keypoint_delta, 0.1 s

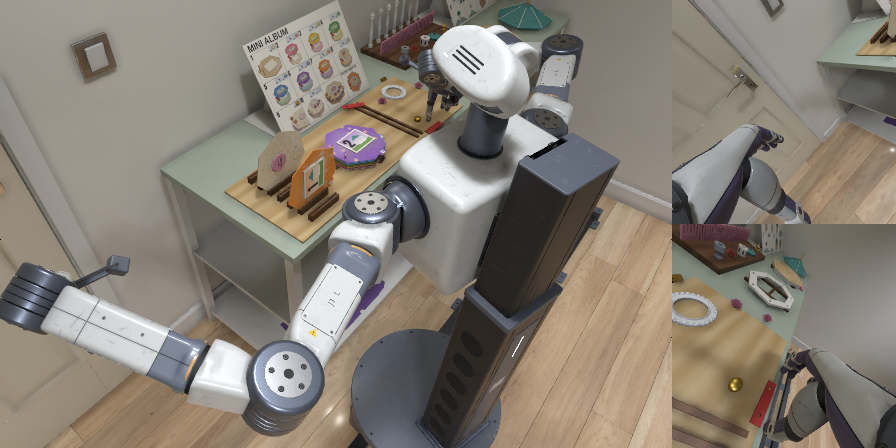R 323 857 1300, 0 100 0, 69 0 73, 70, tips 15 4 125, 23 89 125, 6 89 125, -10 40 66, -22 39 60. L -410 702 447, 0 100 0, 58 0 -81, 96, tips 15 12 123, 21 -106 124, 4 -106 125, -13 -107 122, -28 -104 102. Base. Camera 925, 1 72 69, 100 -1 0

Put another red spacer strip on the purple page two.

R500506500503501503497501497t500500500i500500500m500500500r500500500l500500500 B500500500
